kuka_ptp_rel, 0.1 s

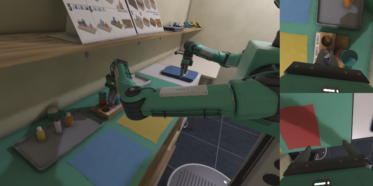R joints 42 69 -36 125 -99 105 -132, 446 -368 162, 0 0 -100, 0 -100 0, 110. L joints 71 17 -74 67 55 -105 -50, 712 155 72, 3 34 -94, 100 -9 0, 20. Torso joints 606. Base. Camera 237 743 546, 39 -79 -48, -86 -49 10

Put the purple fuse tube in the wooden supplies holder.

L: PTP_REL {A1 -0.17, A2 -0.06, A3 -0.05, A4 -0.09, A5 -0.11, A6 0.17, A7 0.03}
L: GRIP(16.6)
